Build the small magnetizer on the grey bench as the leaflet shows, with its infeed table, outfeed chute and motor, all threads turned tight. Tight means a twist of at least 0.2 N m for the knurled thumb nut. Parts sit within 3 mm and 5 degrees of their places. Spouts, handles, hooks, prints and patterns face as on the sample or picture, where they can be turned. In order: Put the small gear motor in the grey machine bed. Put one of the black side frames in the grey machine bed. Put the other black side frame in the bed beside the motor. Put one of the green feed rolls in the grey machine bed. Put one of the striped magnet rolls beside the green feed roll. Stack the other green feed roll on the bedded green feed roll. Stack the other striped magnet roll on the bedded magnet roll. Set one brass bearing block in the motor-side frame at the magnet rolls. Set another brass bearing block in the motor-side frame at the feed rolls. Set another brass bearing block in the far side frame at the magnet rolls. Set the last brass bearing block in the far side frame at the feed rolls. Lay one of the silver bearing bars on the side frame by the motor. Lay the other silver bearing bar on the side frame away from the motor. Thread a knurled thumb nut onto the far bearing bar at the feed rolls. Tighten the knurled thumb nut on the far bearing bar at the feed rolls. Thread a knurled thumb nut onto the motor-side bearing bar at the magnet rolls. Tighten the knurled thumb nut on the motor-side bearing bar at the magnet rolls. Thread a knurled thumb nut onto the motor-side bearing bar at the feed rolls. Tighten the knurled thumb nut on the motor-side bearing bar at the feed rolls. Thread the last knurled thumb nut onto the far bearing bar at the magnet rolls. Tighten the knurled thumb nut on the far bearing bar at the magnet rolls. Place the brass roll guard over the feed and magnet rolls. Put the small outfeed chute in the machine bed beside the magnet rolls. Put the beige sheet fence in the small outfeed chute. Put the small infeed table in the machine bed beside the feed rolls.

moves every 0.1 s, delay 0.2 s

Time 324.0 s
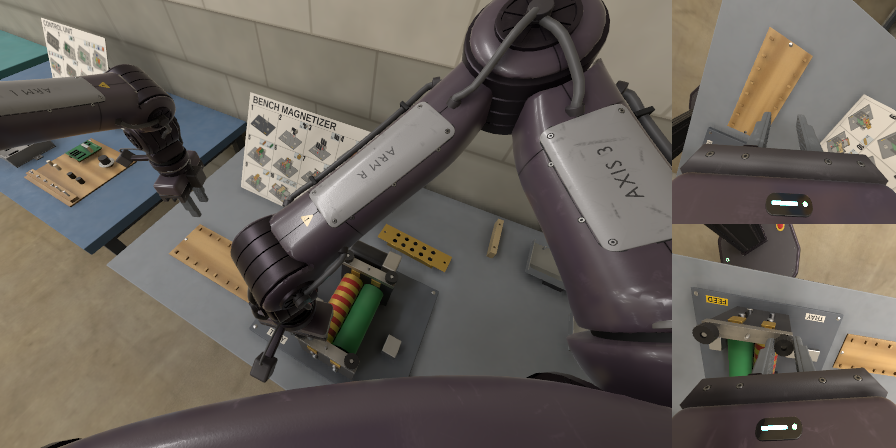C554 R486637285500600501406500535026e543530312 L420631356500600500508500600036e404532288

R500500497500554502500e506515504
R499500498500554502500
R499500498500555501500e505510503
R499500498500555501500e501500500
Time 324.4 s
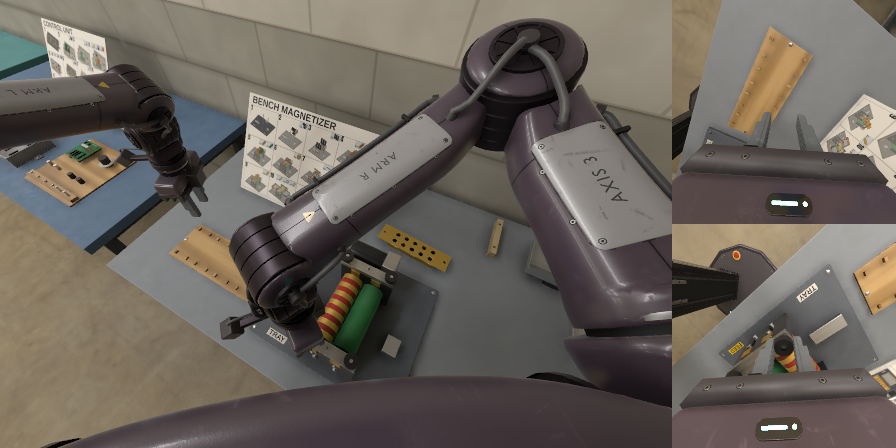C554 R486637285501600500453500589026e545537314 L420631356500600500508500600036e404532288

R499500498500554501500
R499500499500550501500e504508502
R499500499500532501500
hold
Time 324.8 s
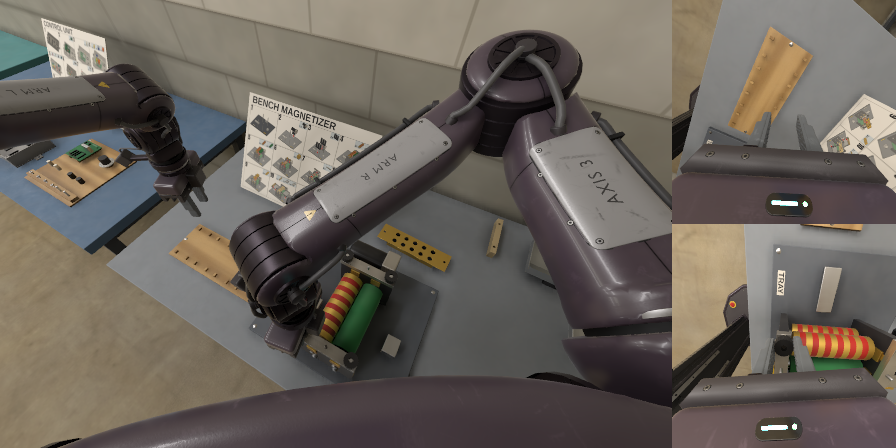C554 R486637285500600500543500590026e546539315 L420631356500600500508500600036e404532288

R500499499501502501500
hold
hold
R500499499500499501510
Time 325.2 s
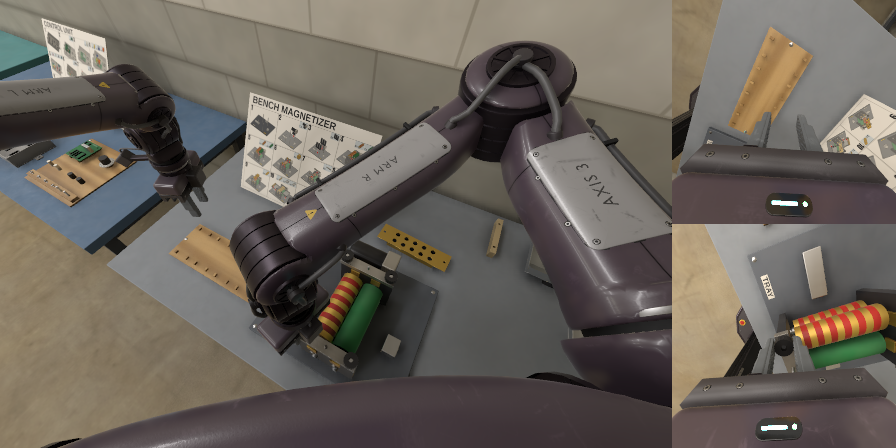C554 R486637285500600500567500574026e546541315 L420631356500600500508500600036e404532288

hold
hold
hold
R501500499501496500500
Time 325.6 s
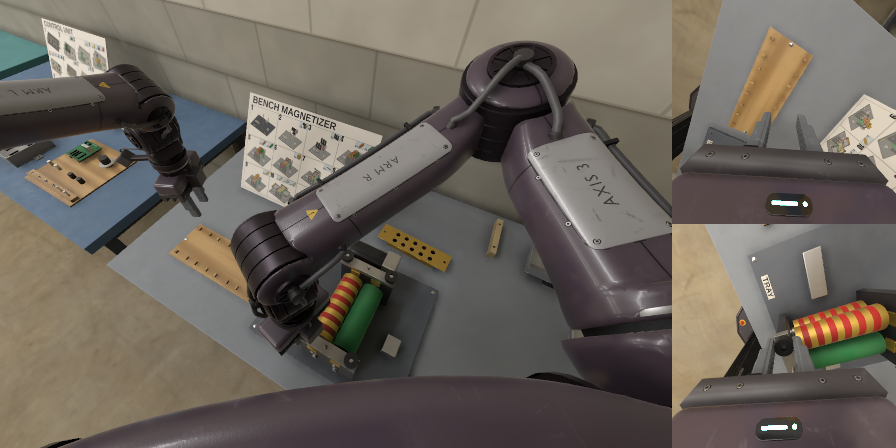C554 R486637285500600500567500574033e546541315 L420631356500600500508500600036e404532288

R501500499501479500500
R501500499500460500500
R502499499500452500500e498487497
R501499499500450500500
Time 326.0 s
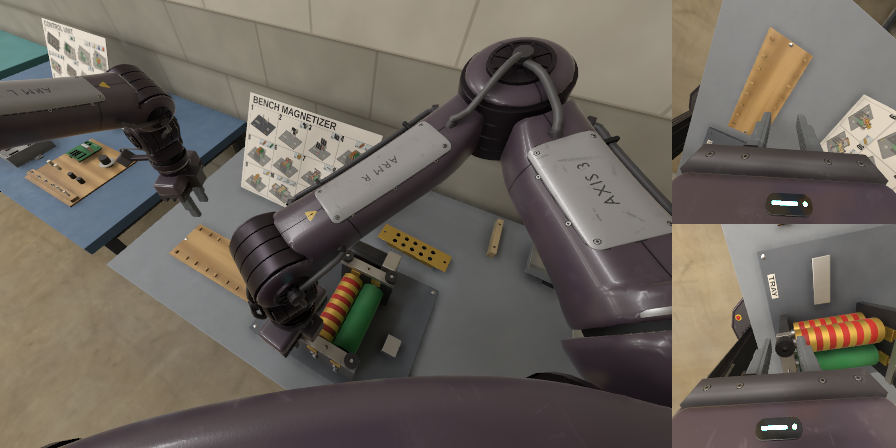C554 R486637285500600500549500587036e546540315 L420631356500600500508500600036e404532288

R501499499500450500500
R501500499500450500500e497486496
R501500499500449500500
R501499499501450500500
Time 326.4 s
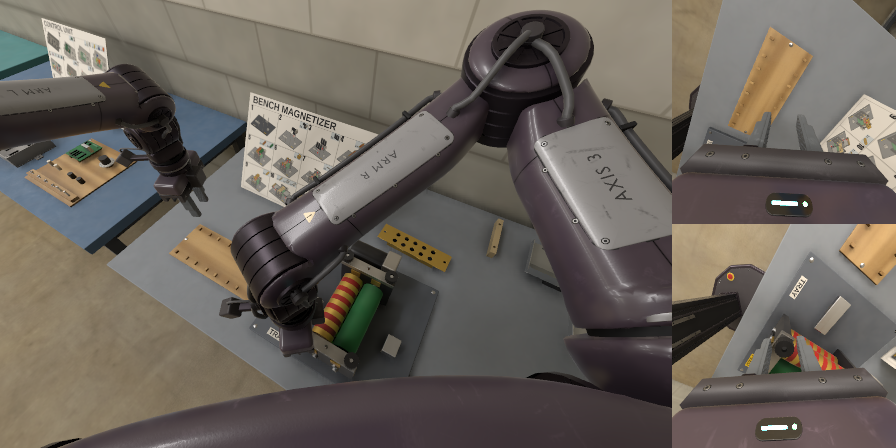C554 R486637285500600500485500599036e544535314 L420631356500600500508500600036e404532288

R501499499501450501500e496486495
R502500499500450500500
R501499499500450500500
R501499499500450500500e495486493
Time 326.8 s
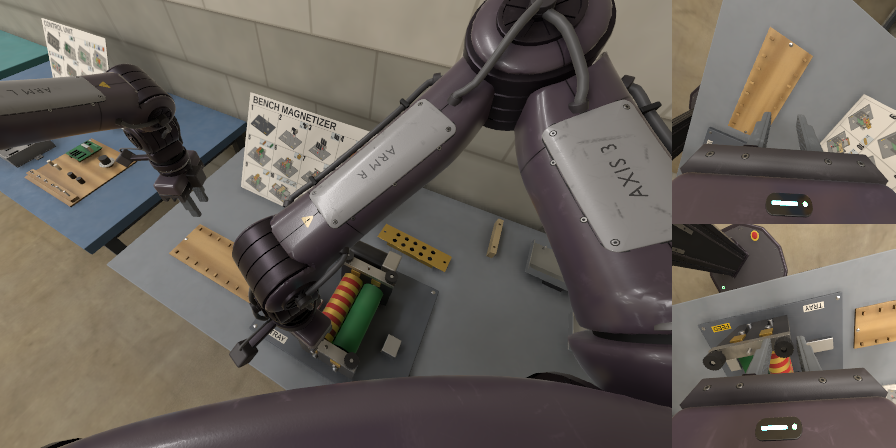C554 R486638285499600501415499552036e542528312 L420631356500600500508500600036e404532288

R501499499500450500500
R501500499501450500500
R501499499501450500500
R501499499500450500500e493485490
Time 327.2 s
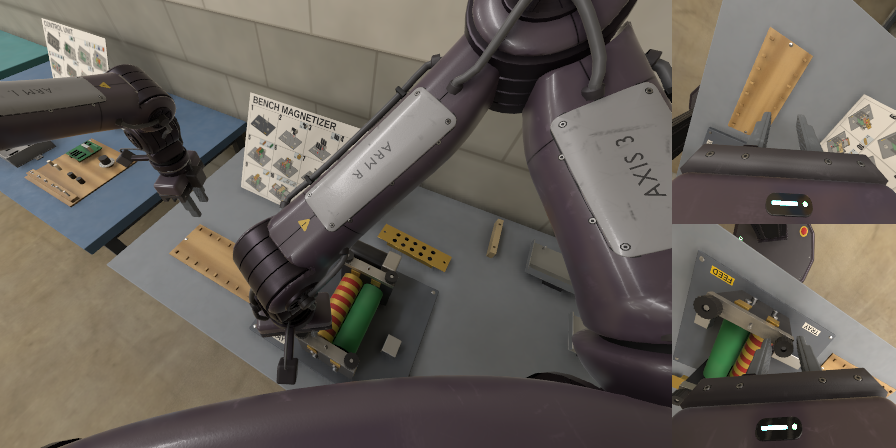C554 R486638285500600500402500479036e540522308 L420631356500600500508500600036e404532288

R501500499500450500500
R501500499500450500500
R501499499500450500500
R501499499500450500500e493487489
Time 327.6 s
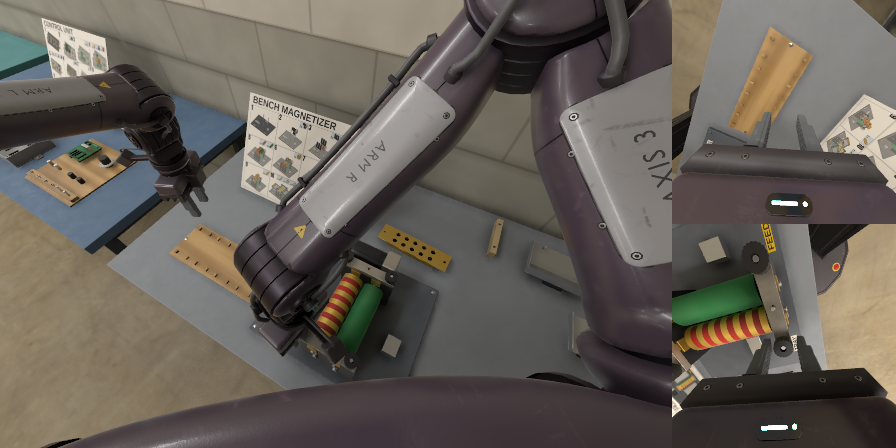C554 R486638285500600500444500417036e536516304 L420631357500600500508500600036e404532288

R501499499500450500500
R501499499500450500500e499497498
R502500499500450500500
R501500499500453500500e502502503
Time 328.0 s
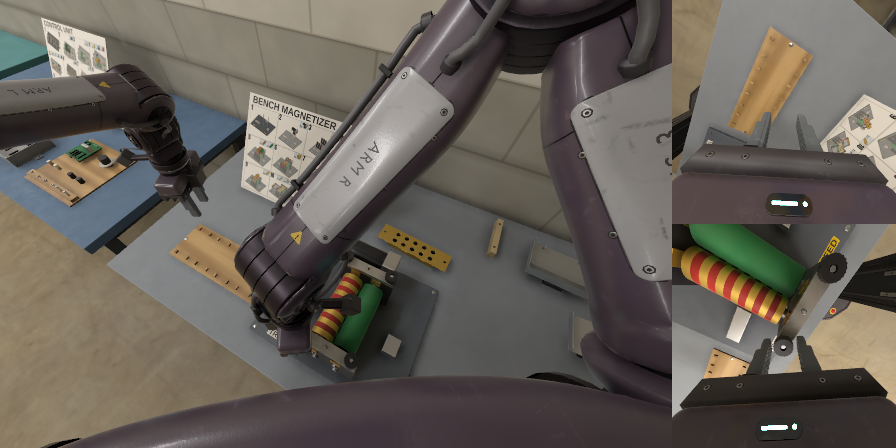C554 R486637285500600500517500402036e533510300 L420631357500600500508500600036e404532288

R501499499500471500500
R501499499500490500500
hold
R501500499500500500464
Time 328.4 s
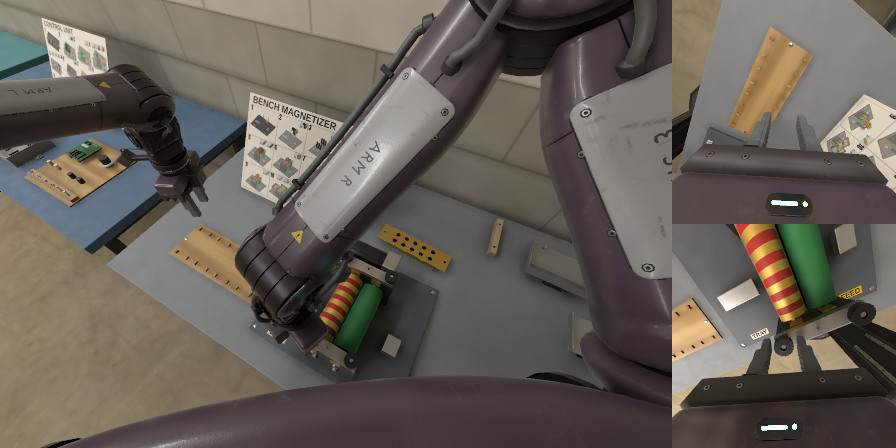C554 R486637285500600500565500424036e533511300 L420631357500600500508500600036e404532288

hold
hold
hold
hold
hold
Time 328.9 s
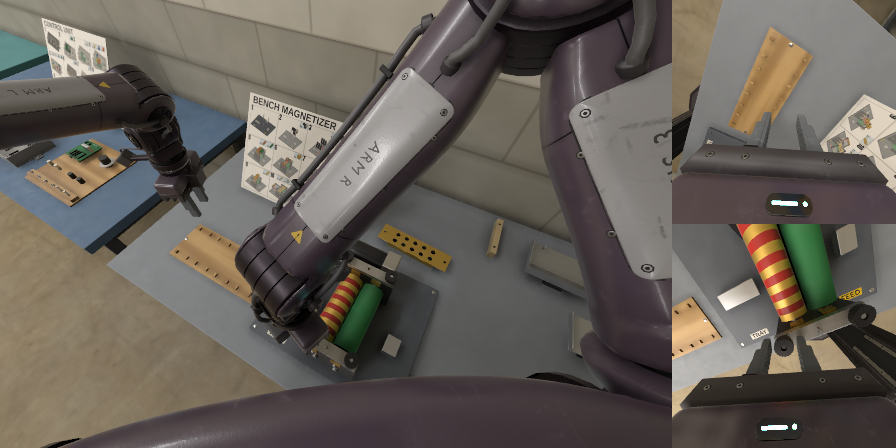C554 R486638285500600500566500425036e533511300 L420631357500600500508500600036e404532288

R501499499500504501500
R501499499500523501500
R501499499500544500500
R501499499500553500500
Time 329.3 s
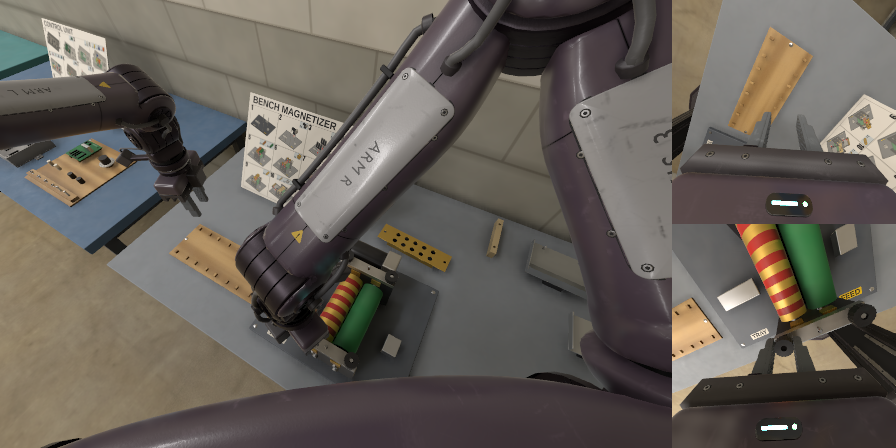C554 R486638285500600500565500424026e533511300 L420631357500600500508500600036e404532288

R501499499500554501500
R501499498500554501500e508514510
R501499498500555500500
R501499498500555500500
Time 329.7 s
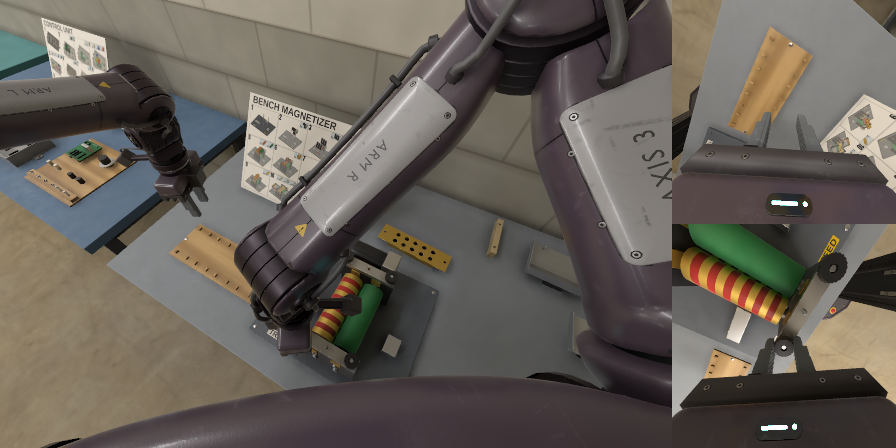C554 R486638285500600500507500400026e537517305 L420631356500600500508500600036e404532288

R501499498500554501500
R501499498500554501500e508515508
R501499498500555500500
R501499498500555501500
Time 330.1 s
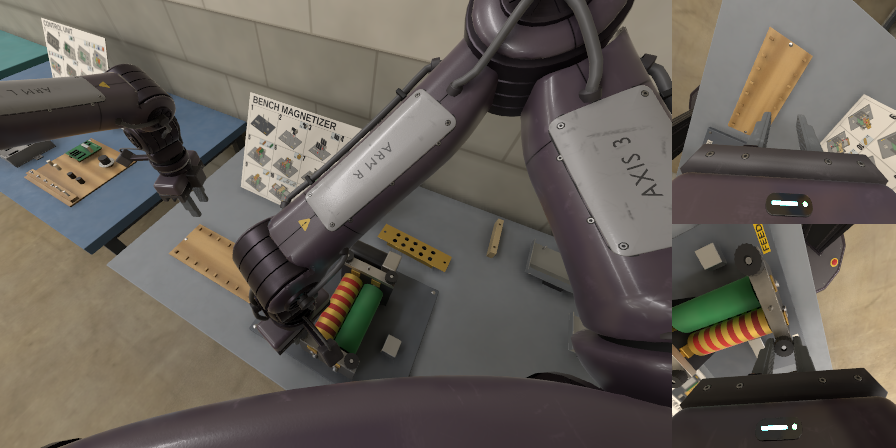C554 R486638285500600500424500435026e540524309 L420631356500600500508500600036e404532288

R501499498500554501500e507515506
R501499497500554501500
R500499497500555501500
R500499498499555501500e507514505
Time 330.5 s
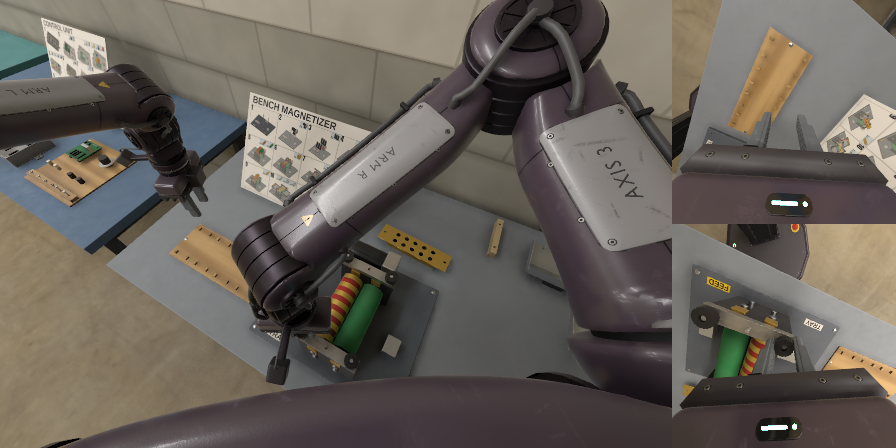C554 R486638285500600501400500503026e543530312 L420631356500600500508500600036e404532288

R500499498500555501500
R500499498500554501500
R500499498500555501500e504505502
R500499498500555501500e502497500
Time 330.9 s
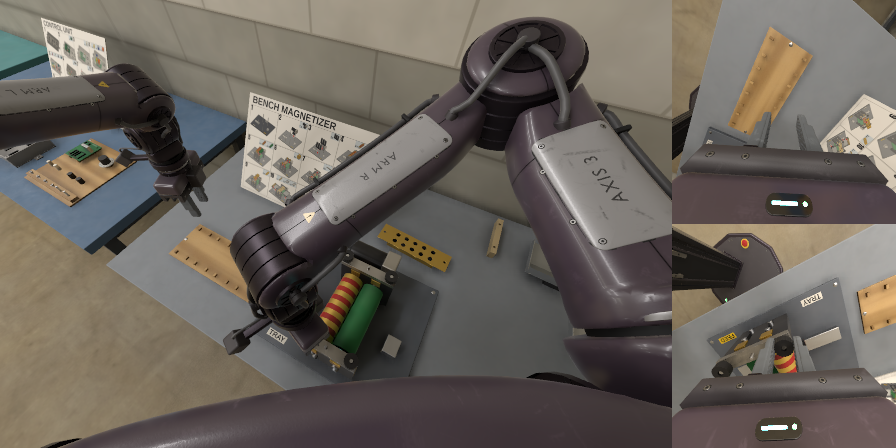C554 R486638285500600500443500582026e545537314 L420631356500600500508500600036e404532288

R500499498500554501500
R500499498500554501500
R500499498500551501500e506512503
R500499499500532501500
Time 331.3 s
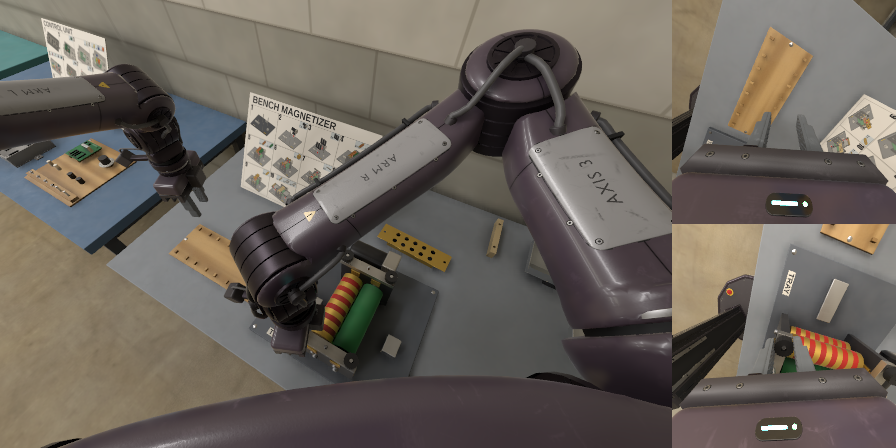C554 R486638285500600500522500598026e545539315 L420631356500600500508500600036e404532288

hold
hold
R500499499501500501500
hold
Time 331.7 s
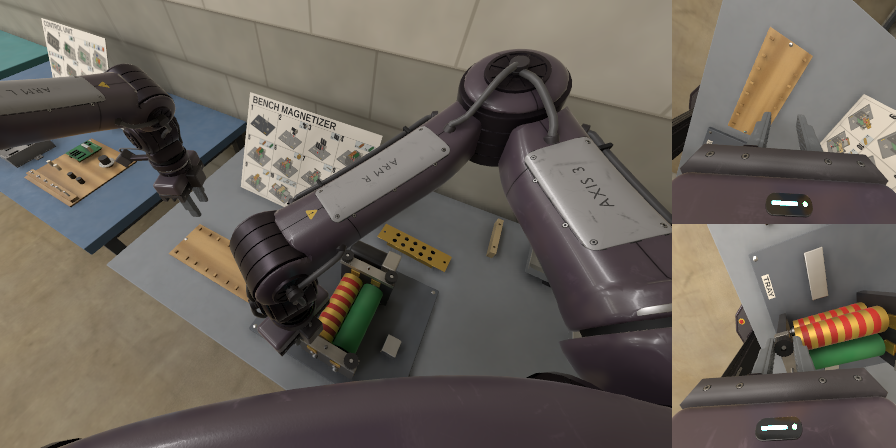C554 R486638285500600500565500576026e546543316 L420631356500600500508500600036e404532288

hold
R500499499500500501510
hold
hold
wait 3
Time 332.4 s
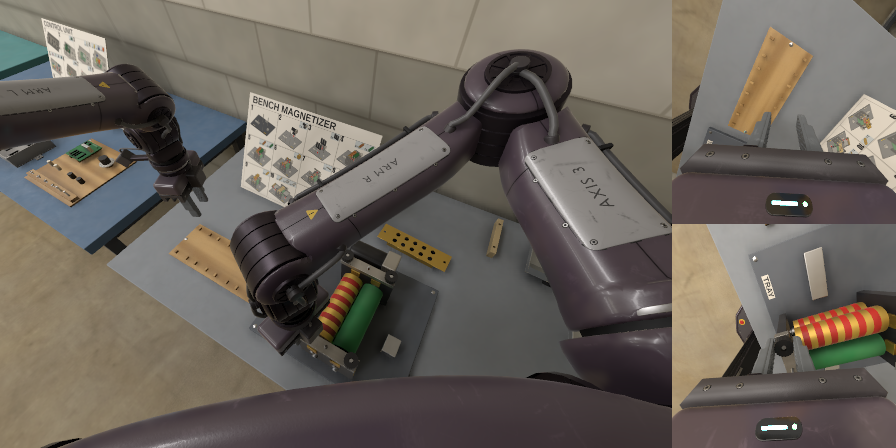C554 R486638285500600500566500575026e546543316 L420631356500600500508500600036e404532288

R502500499500496500500
R502500499501477500500
R501499499501456500500
R501499498500447500500e497486497
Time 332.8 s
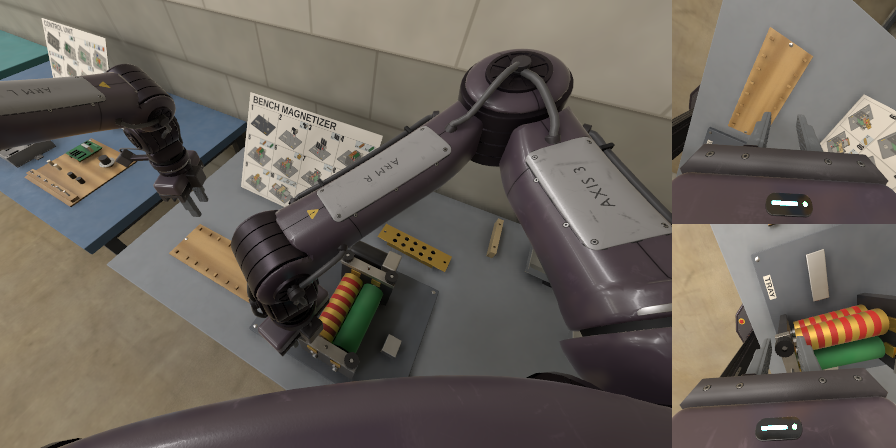C554 R486638285500600500564500577036e547543316 L420631356500600500508500600036e404532288

R501500498500446500500
R501500499500445500500
R501499500500446500500e496485496
R501499500501446500500
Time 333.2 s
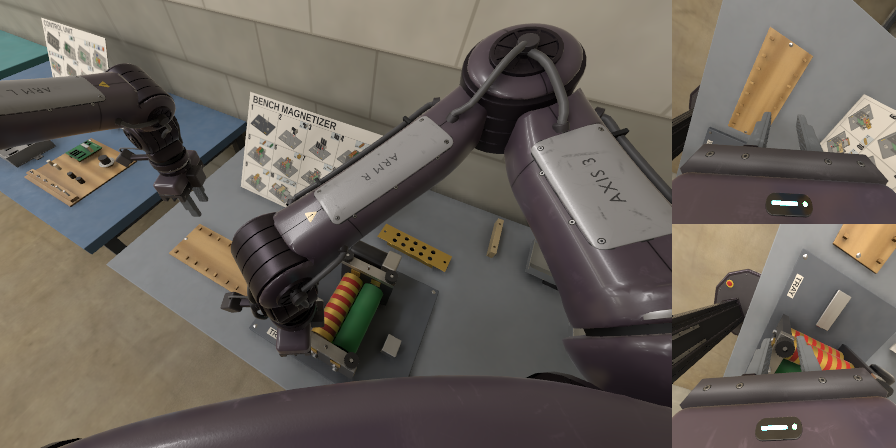C554 R486638285499600500496500600036e545537315 L420631356500600500508500600036e404532288

R501500499501446500500
R501500498500446500500e495484494
R501499499500446500500
R501499499500445500500
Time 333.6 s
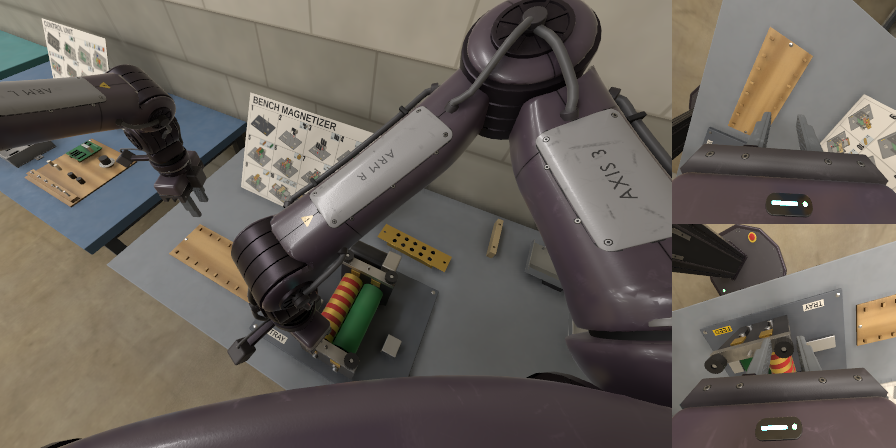C554 R486638285500600500423499564036e543531313 L420631356500600500508500600036e404532288

R502499499500445500500
R501499499500446500500e495485493
R501499499500446500500
R501499499501446501500
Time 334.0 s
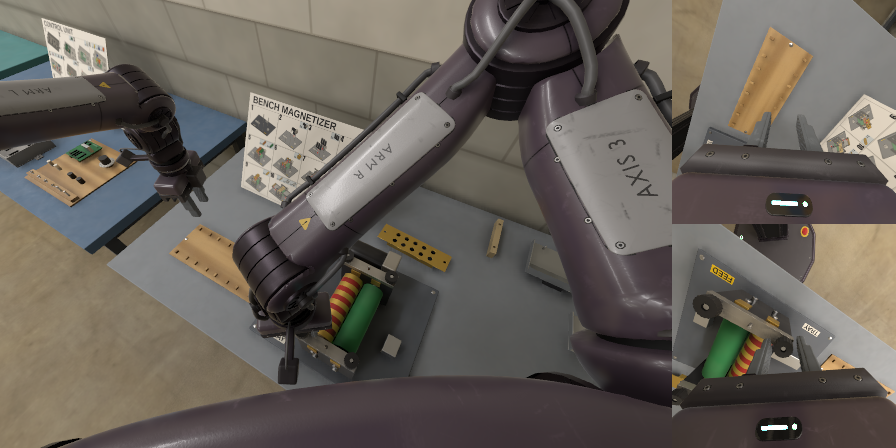C554 R486638285500600500401500487036e540525310 L420631356500600500508500600036e404532288

R501500499500445501500e493485490
R501500499500445500500
R501499499501446500500
R501499499500446500500
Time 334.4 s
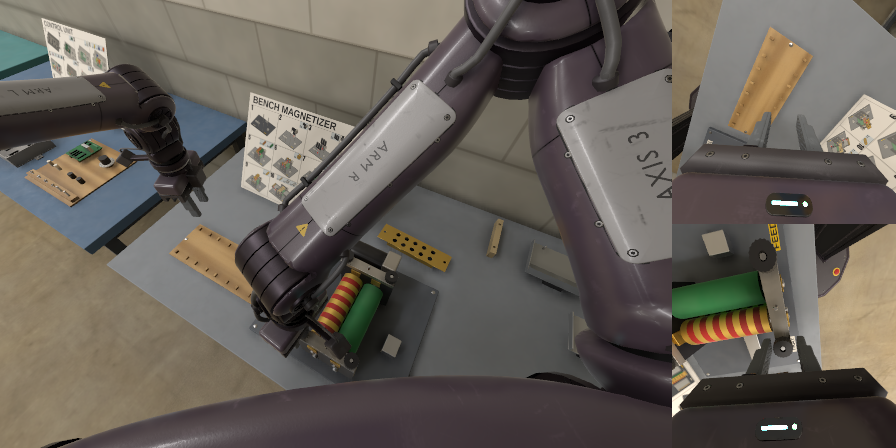C554 R486638285500600500452500412036e537518306 L420631356500600500508500600036e404532288

R501499500500446500500e492487488
R501499499500446500500e496494494
R502500499500450500500
R501500499500469500500
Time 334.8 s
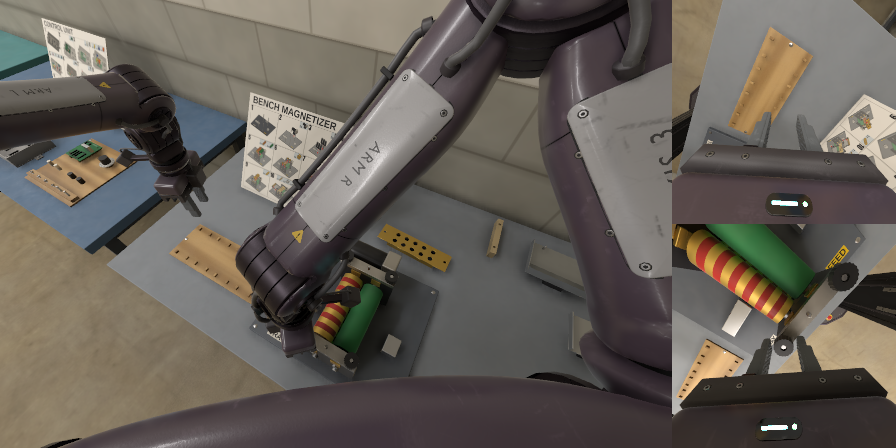C554 R486638285500600500522500402036e533511300 L420631357500600500508500600036e404532288

R501499499500489500500
hold
R501499499500500500464
hold
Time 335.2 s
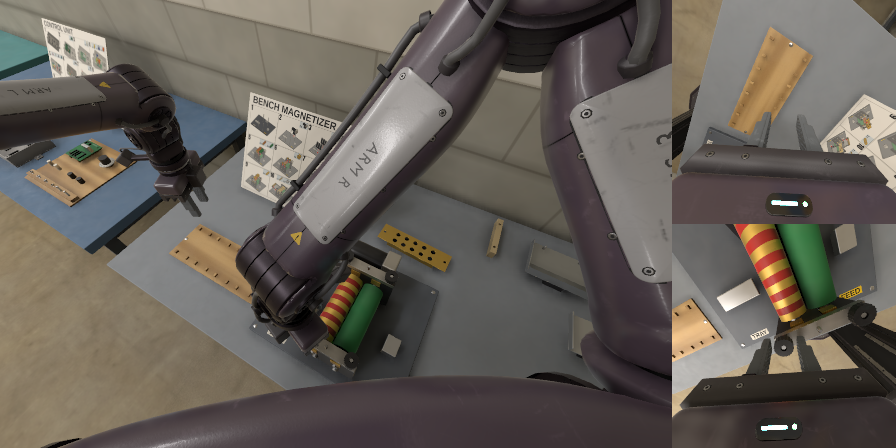C554 R486638285500600500565500424036e532510299 L420631357500600500508500600036e404532288

hold
R501500499
hold
hold
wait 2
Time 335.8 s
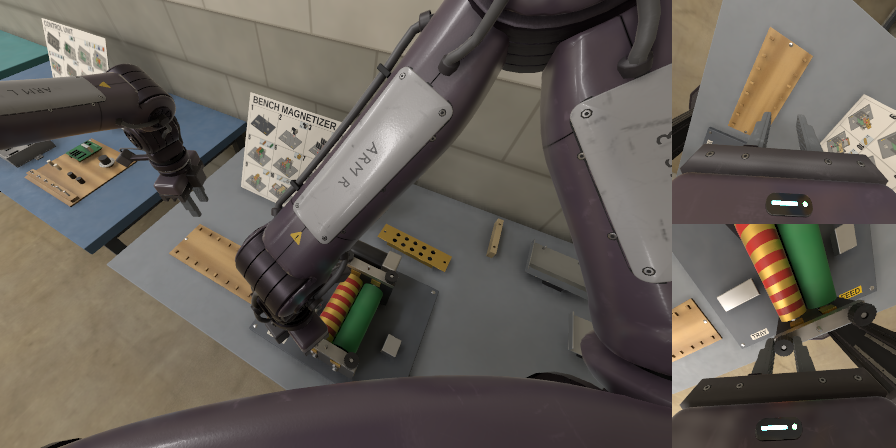C554 R486638285500600500565500424026e532510299 L420631357500600500508500600036e404532288

hold
R501500499500523501500
R501500499500546501500
R501500499500553501500
R501500499500554501500
R502500499500554501500
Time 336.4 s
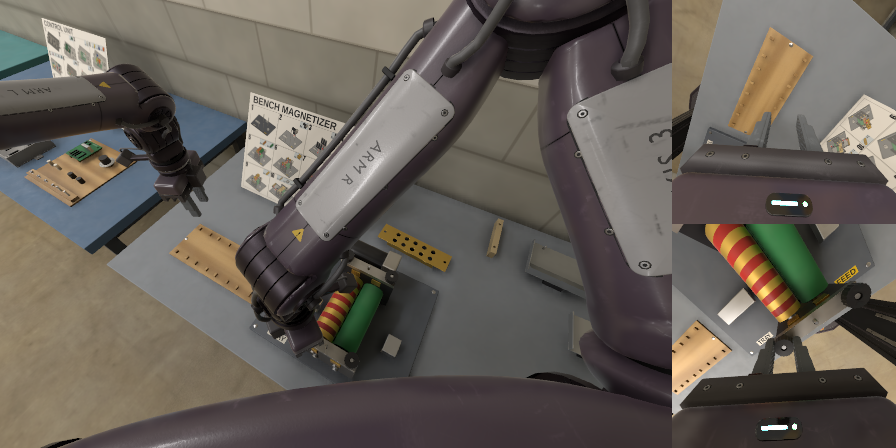C554 R486638285500600500536500407025e534513302 L420631357500600500508500600036e404532288

R502500498500554500500e508514510
R502500498500554500500
R501499498500554500500
R501499498500554500500
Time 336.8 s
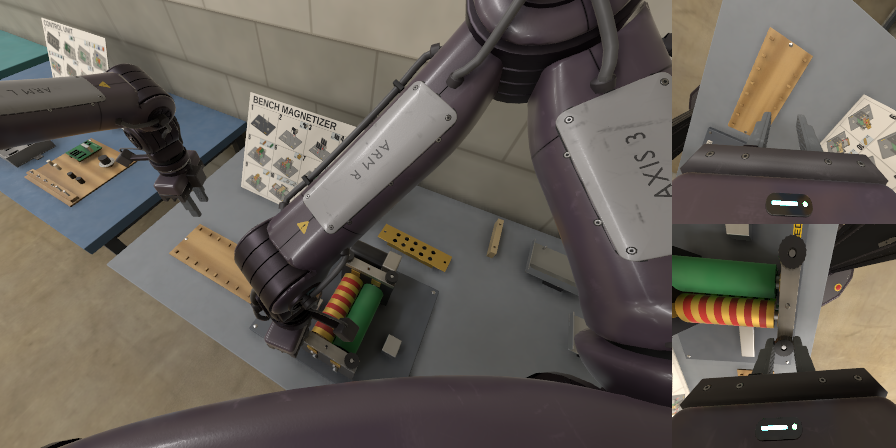C554 R486638285500600500456500410025e538519307 L420631356500600500508500600036e404532288

R501499497500553500500e505514507
R501499497500553500500
R501499497500554500500
R501499497500554500500e505516506
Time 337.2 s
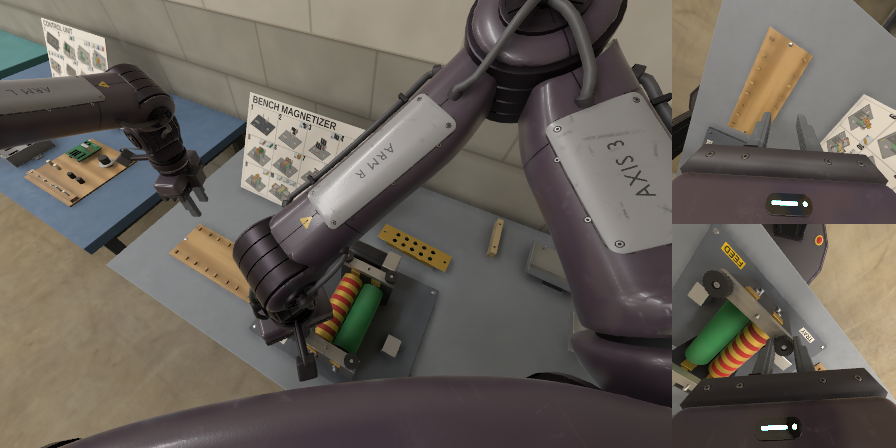C554 R486638285500600500404500471025e541526310 L420631356500600500508500600036e404532288

R500499497500554500500
R500499497499554500500e506513505
R500499497499554501500
R500499498500555501500
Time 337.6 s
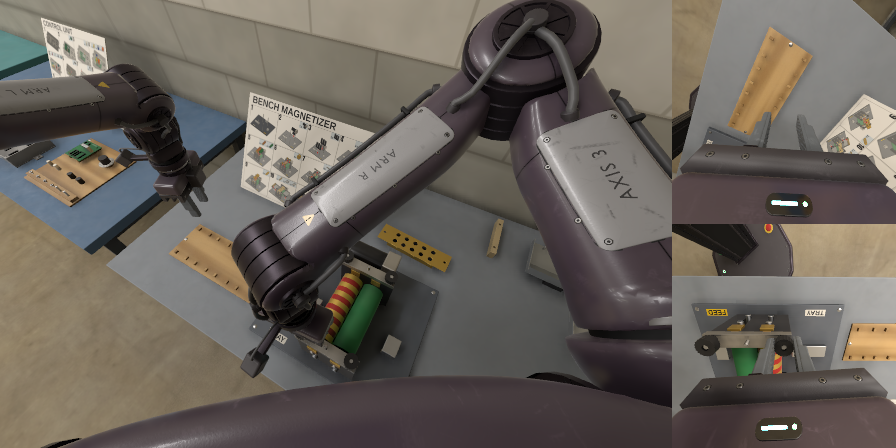C554 R486638285500600501413500550025e543533313 L420631356500600500508500600036e404532288

R500499498500556501500
R501499499500556501500e503504501
R502499499500552500500e501495500
R502500498500533500500
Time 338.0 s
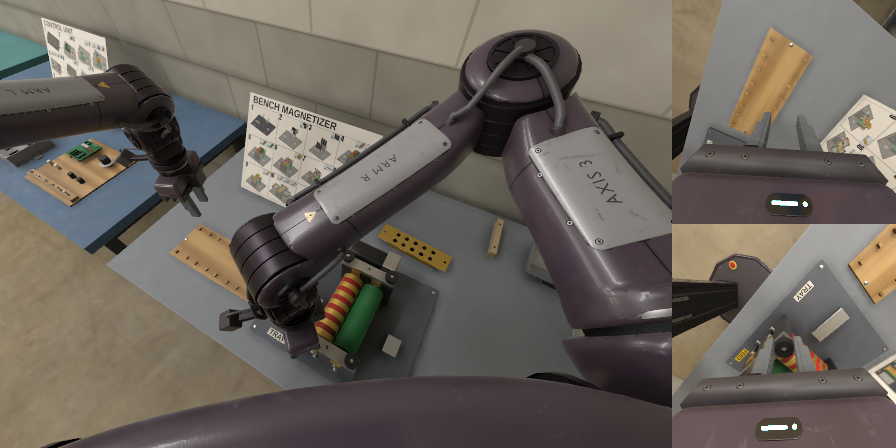C554 R486638285500600500476500597027e546539315 L420631356500600500508500600036e404532288

hold
R502500498500503500500
hold
hold
